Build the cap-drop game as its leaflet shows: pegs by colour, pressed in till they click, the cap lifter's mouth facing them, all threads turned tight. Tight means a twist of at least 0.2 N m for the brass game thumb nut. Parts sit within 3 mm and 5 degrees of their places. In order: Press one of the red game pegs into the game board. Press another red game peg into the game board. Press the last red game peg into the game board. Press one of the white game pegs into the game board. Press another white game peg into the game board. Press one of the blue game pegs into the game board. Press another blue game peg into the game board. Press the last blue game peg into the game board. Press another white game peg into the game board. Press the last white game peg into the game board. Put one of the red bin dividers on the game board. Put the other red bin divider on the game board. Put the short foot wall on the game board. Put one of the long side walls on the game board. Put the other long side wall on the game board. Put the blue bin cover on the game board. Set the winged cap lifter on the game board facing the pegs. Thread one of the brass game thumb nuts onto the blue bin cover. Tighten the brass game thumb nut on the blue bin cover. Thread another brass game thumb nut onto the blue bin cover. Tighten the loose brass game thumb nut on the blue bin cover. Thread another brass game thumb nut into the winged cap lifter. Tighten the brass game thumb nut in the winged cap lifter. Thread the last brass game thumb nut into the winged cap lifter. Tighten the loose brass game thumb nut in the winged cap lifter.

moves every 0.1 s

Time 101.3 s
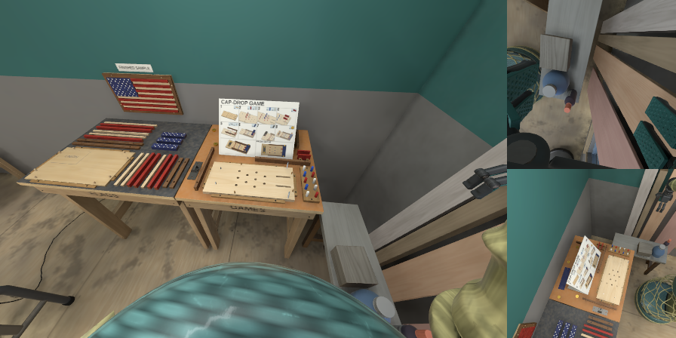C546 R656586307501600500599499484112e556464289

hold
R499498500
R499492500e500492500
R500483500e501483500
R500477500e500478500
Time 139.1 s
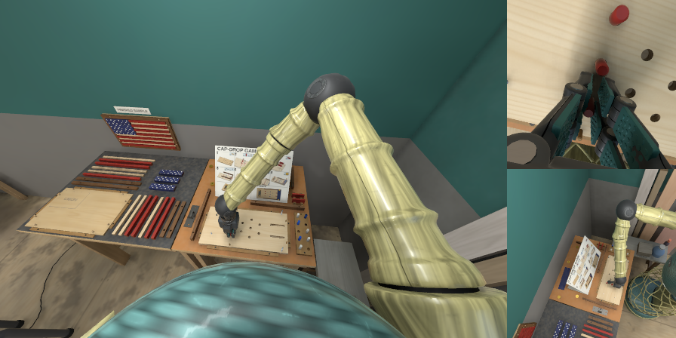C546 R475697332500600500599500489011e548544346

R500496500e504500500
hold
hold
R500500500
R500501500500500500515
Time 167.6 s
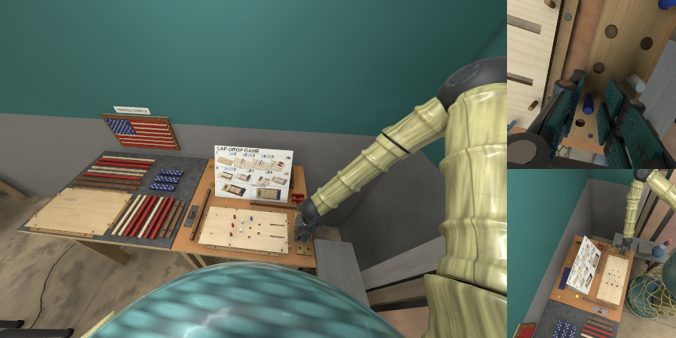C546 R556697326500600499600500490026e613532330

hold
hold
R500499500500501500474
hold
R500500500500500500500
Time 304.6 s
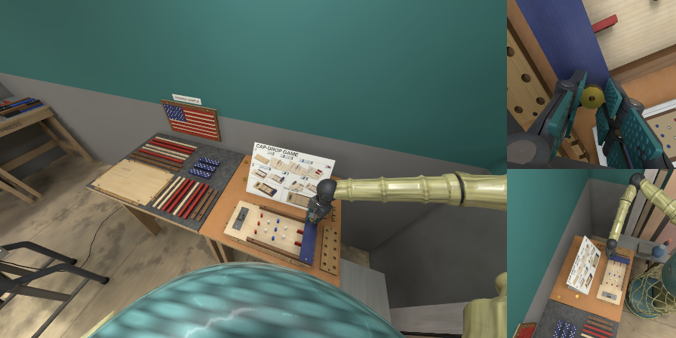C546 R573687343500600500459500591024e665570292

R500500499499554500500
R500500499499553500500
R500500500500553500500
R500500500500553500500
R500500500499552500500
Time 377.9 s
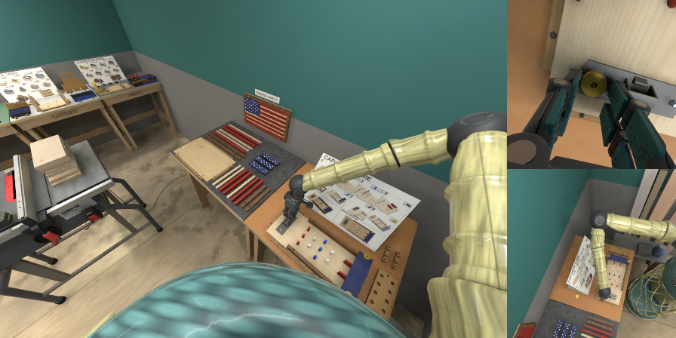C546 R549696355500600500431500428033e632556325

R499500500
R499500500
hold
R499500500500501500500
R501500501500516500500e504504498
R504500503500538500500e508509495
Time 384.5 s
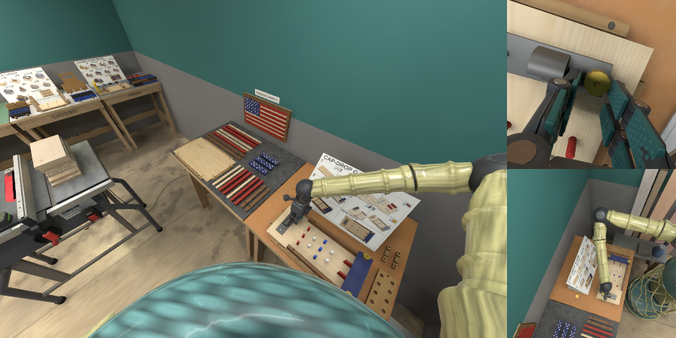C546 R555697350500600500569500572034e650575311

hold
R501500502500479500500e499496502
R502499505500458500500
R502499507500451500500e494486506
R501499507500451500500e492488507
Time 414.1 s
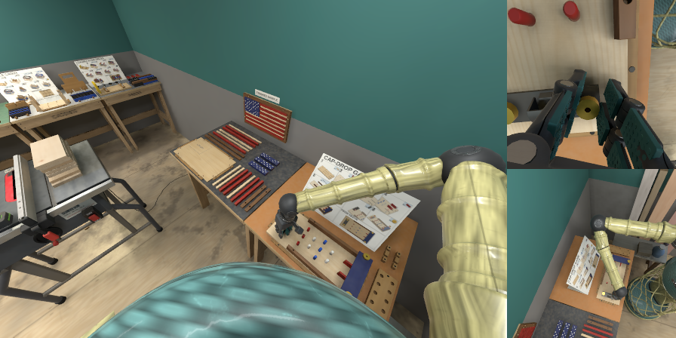C546 R536696331500600500409500459025e639577321

R493500499500552500500e509526492
R493500500501553500500e505523494
R493500501500554500500e504523494
R494500503500554501500e505524492
R494500504500554501500e504524492
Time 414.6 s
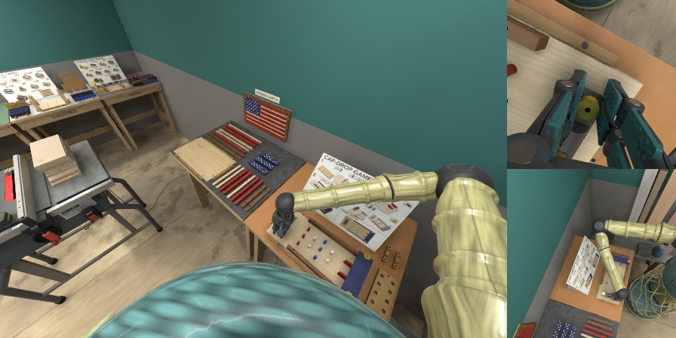C546 R532696332500600499422501563024e642590317

R495500505500554500500e505523492
R497500506501555500500e503522492
R498500506501555500500e504521491
R500500507500555500500e504522490
R501500506500554500500e504520490
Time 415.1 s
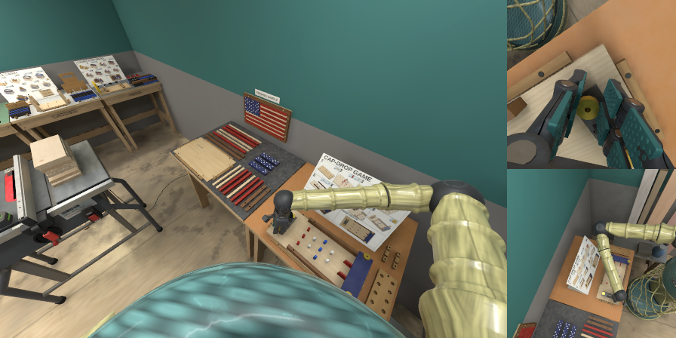C546 R531696335500600499514501599024e644602313

R503500506501554500500e505519489
R504500506501553500510e504518489
R503500504500537500509e502512493
R502500501500514500500e501504497
hold
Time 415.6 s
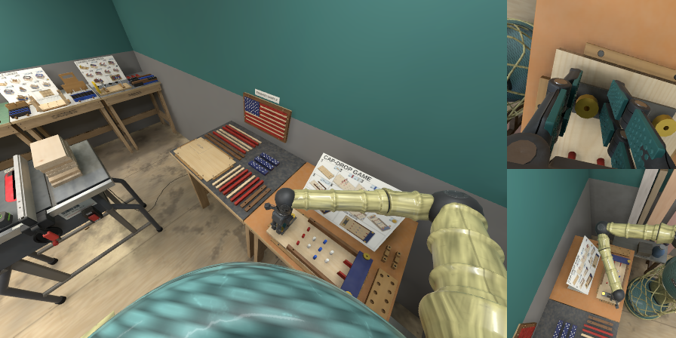C546 R532696338500600500569500572033e646609309

hold
hold
R499500500
hold
hold
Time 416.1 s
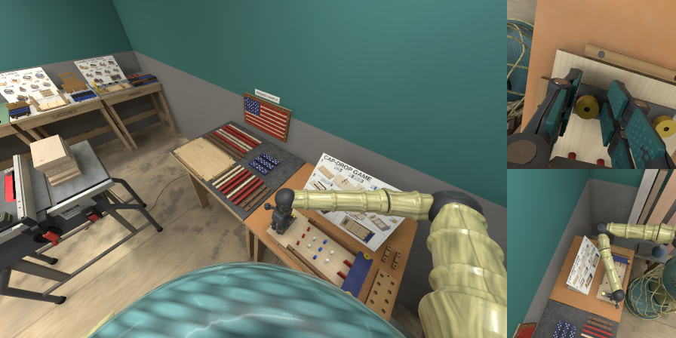C546 R532696338500600500569500572033e646609309

R498499497500478500500e498492505
R497499495500455500500e495484510
R497499494500446500500e495481511
R498499494500446500500e495481510
R499499494501445500500e496480509
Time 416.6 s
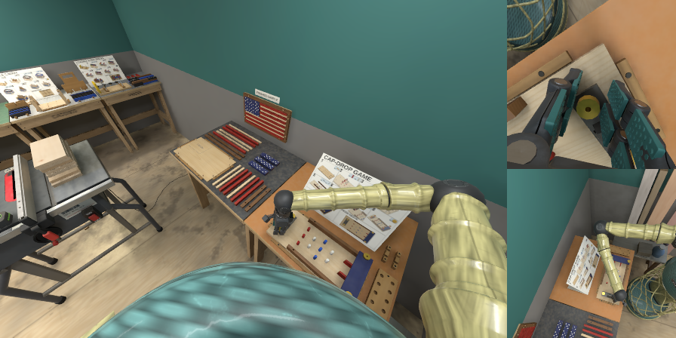C546 R531696335500600500493500600033e644602313

R501499493500445500500e497480508
R502500493500446500500e497478508
R503500494500446500500e498478507
R504499496500446500500e497477507
R505499496500446500500e497478506
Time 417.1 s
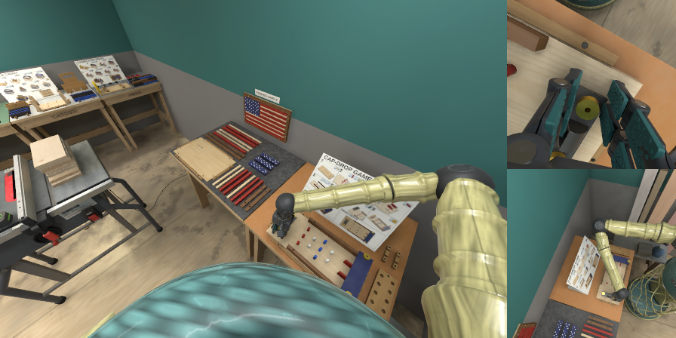C546 R533696332500600500411500546033e642590317

R506499497500445500500e496477506
R506500498500446499500e495477507
R506500500500448499500e494477507
R506499502499449500500e493478506
R505499503499448500500e493476507
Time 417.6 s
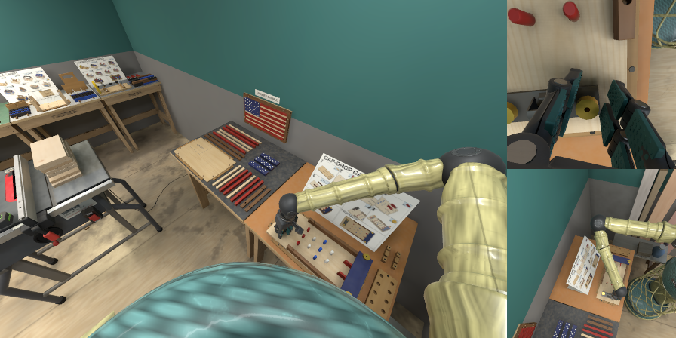C546 R537696332500600500413500451033e640578320

R504500502500458500467e492482506
R502499501500478500500
hold
R499499500
R498499499500510500500
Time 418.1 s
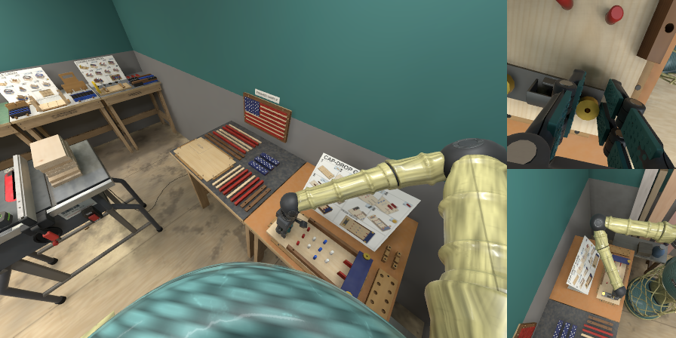C546 R537696332500600500430500429026e638572322

R496499498500530500500
R494499497500546500500e508523493
R493499498500552500500e511527491
R493499499500553500500e508526492
R493500500500554500500e506524493
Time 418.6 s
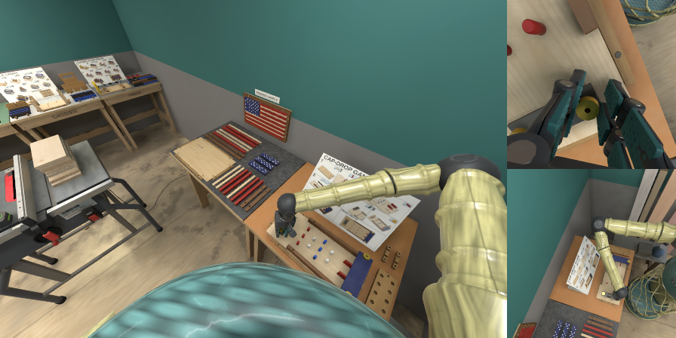C546 R534696331501600499400501508026e640583319

R493499502501554500500e506522493
R494499503501554500500e505522493
R495499504500555500500e504522493
R496499505500554500500e504523492
R497499506501555500500e505522491
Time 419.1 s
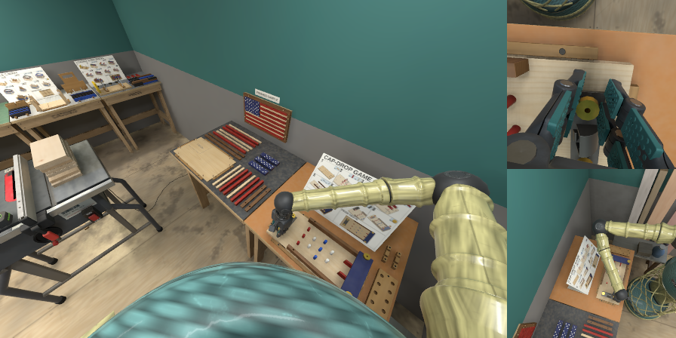C546 R532696333500600499454501589026e643595315

R498499506501554500500e505520491
R500499506500554500500e504519491
R502499506500555500500e504519490
R503499506501555499500e505520489
R504499505500553499510e505518489
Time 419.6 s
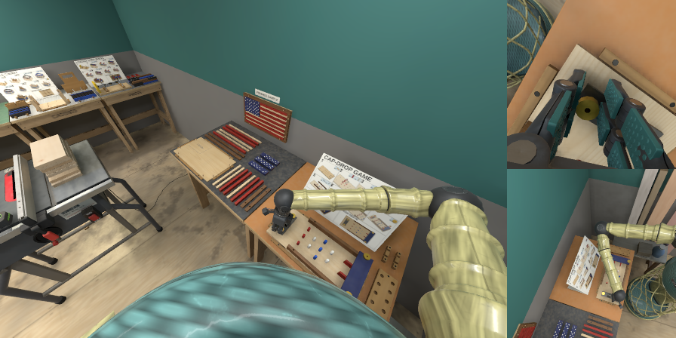C546 R532696337500600500551500586026e645606310

R504499503500536500508e503511492
R502500501500515500500
hold
R499500500500498499500
R498500498501481499500
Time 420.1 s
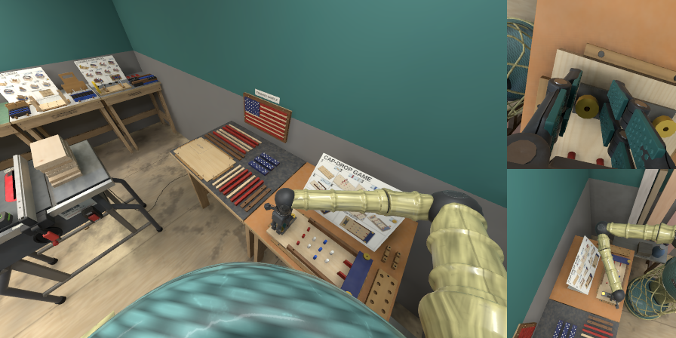C546 R532696337500600500566500575034e646609309

R496500495500460500500e496487509
R496499494500448500500e496483510
R498499493500446500500e496483509
R499499494500446500500e497480509
R501500493500446500500e496479509
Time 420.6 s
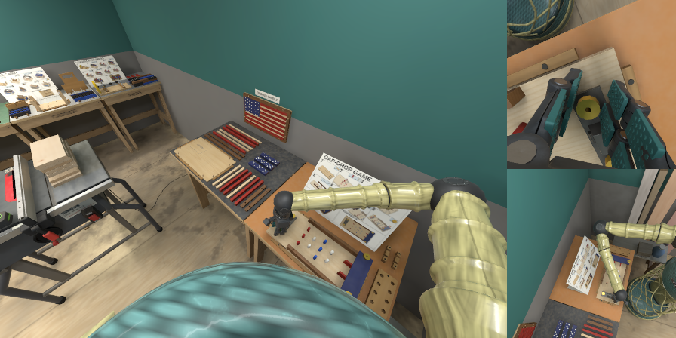C546 R531696334500600500476500597034e643600314

R502499494500446500500e497478508
R503499494500446500500e496480507
R504499495500446500500e496478507
R505500496500446500500e497478506
R505500497500445500500e497477506
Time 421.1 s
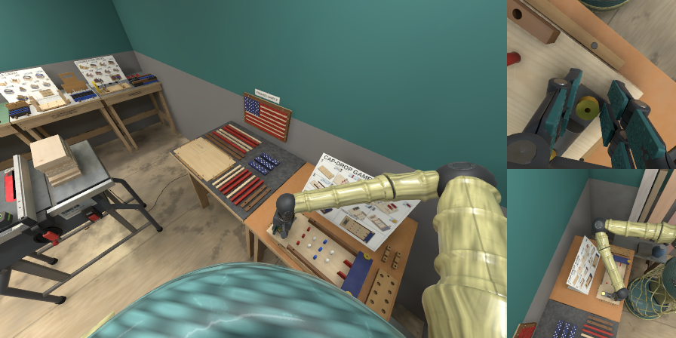C546 R534696331500600501405500531034e642588317

R506500498499446500500e495475507
R506499500499448499500e496475507
R506499502500448500500e495476506
R505499502500448500500e494478506
R504499503500455500500
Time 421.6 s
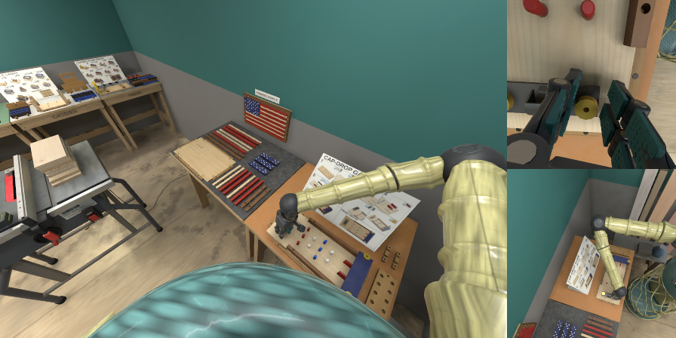C546 R537696332500600500421500439034e639576321

R502500502500474500500
hold
hold
R500500499500500500466
hold
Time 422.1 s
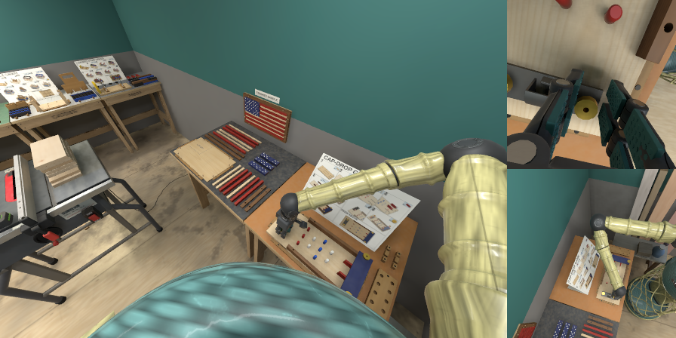C546 R537696332500600500431500428027e637572322

hold
hold
R499500500500501500500
R498500499500516500500e504510497
R496500498500536500500e507519494
R494500497500549500500e508524493
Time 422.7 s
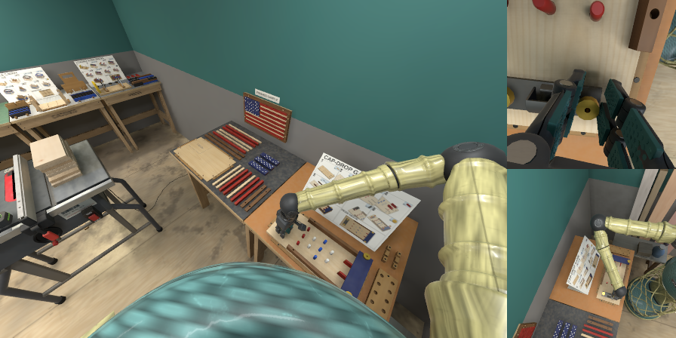C546 R537696332500600500415500447026e639575321

R493500498500553500500e508524493
R493500500500552500500e507524493
R493500501500553500500e505523494
R493500502500554500500e504523494
R494500503500554500500e504524493
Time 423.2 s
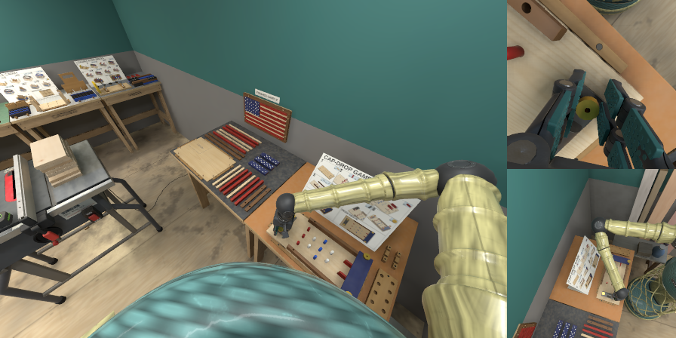C546 R533696332501600500409501542026e642589317

R495500504500555500500e503523493
R496500505500555500500e504520493
R498500506500555500500e505521491
R499500506500554500500e504521491
R501500506500554500500e504521490
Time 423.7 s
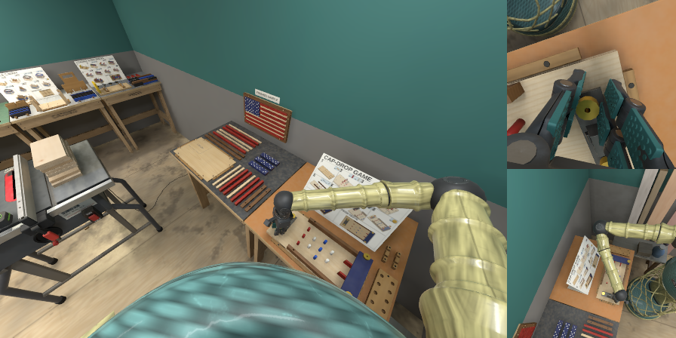C546 R531696335500600500489500599026e644600313

R502500506500554500500e505520489
R504500506500555500500e505519488
R505500505500550500510e504517489
R504500502500530499508
R502500500
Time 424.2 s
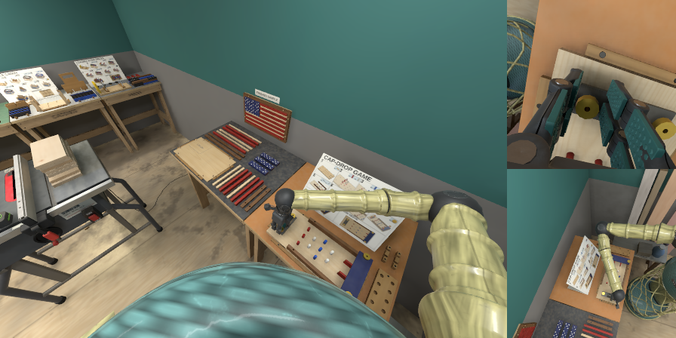C546 R532696338500600500569500573034e646609309

R499500500500501500500
R498500499500494500500
R498500497500475500500e498492505
R497500495500456500500e496486509
R497499494500447500500e496482510
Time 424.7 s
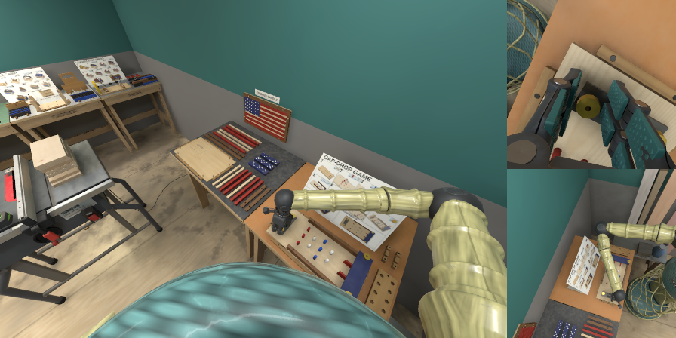C546 R532696336500600500540500591034e645606311

R497499494500445500500e496481510
R499499494500446500500e496481509
R501500493500446500500e498479508
R503500493500446500500e497477508
R503499494500446500500e496477508
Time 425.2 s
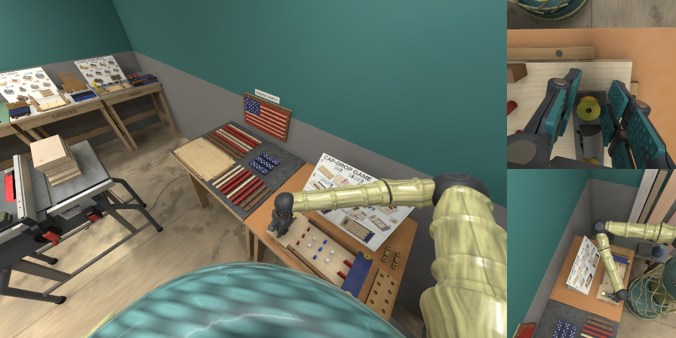C546 R532696333500600500443500582034e643595315

R504499496500446500500e496478507
R505500497500445500500e497478506
R506500498500445500500e497476506
R506499499499446500500e495475507
R506499500499448499500e495476507
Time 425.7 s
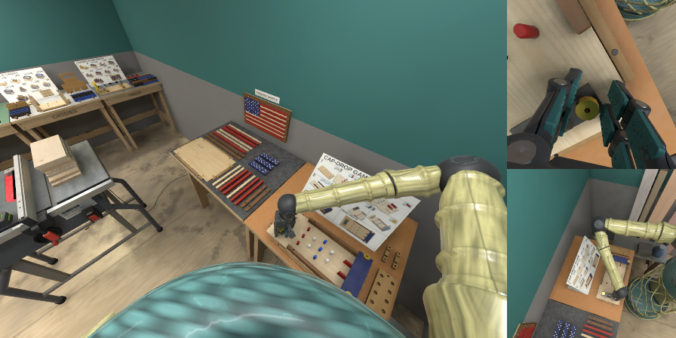C546 R535696331500600500400500495034e641582319

R506499501500448500500e494477506
R505500502500448500500e493477507
R504500502500460500466e492482506
R502499502500480500500e496491504
hold
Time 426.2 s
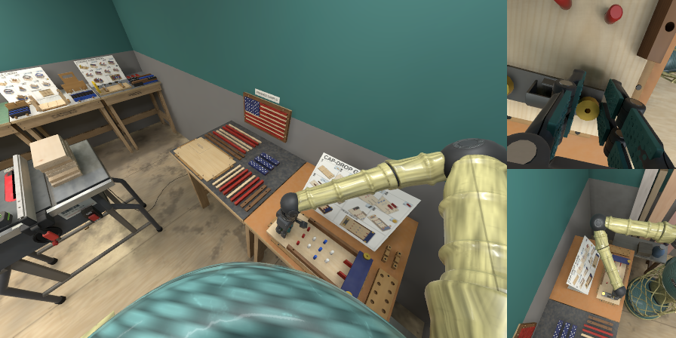C546 R538696332500600500431500428026e638572322

hold
R498499499500512500500
R496499498500533500500e506515495
R494499497500547500500e507524493
R493499498500551500500e508523493
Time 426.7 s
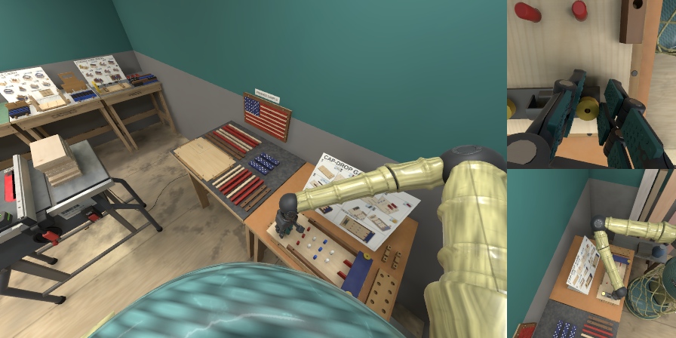C546 R536696331501600500408501461026e640578320

R493499499500552501500e506522493
R493499500501553501500e506524492
R493499502501554500500e506526492
R494499503500555500500e506524492
R495499504500555501500e504522492
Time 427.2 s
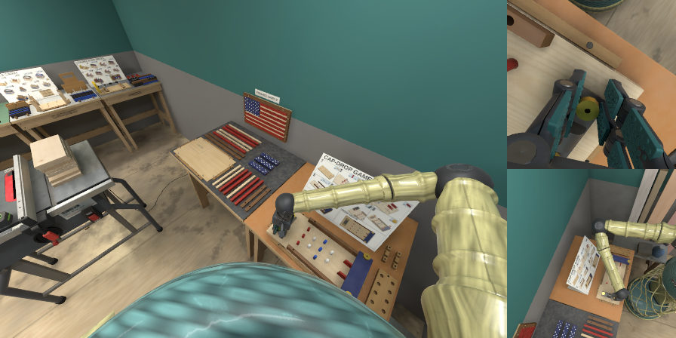C546 R533696332501600499418501557026e642591317

R496499505501554500500e504522492
R497499506501554500500e504520492
R499499506501554500500e504520491
R500499506500555500500e505520490
R502499506500555500500e505520489
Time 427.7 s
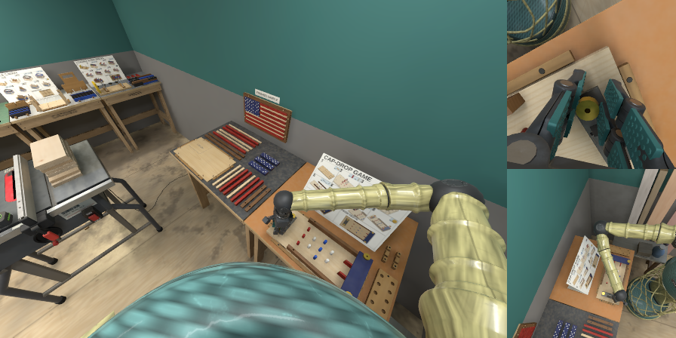C546 R531696335500600499505501600026e644603312

R504499506500555500500e505520488
R505499505500552499510e504516490
R503499503500534499508e502510494
hold
R499501500500502500500
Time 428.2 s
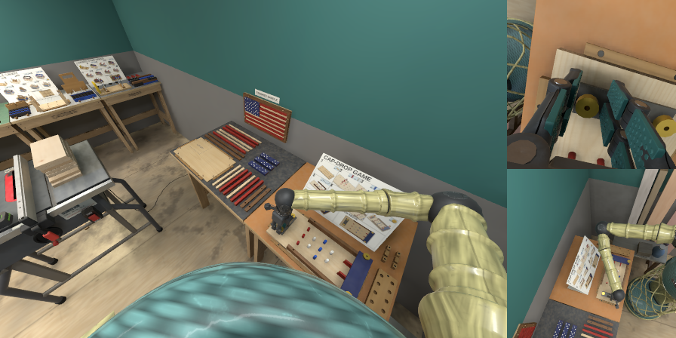C546 R532696338500600500569500572034e646610308

hold
hold
hold
R498499497500477500500e498492505
R496499494500454500500e496484510
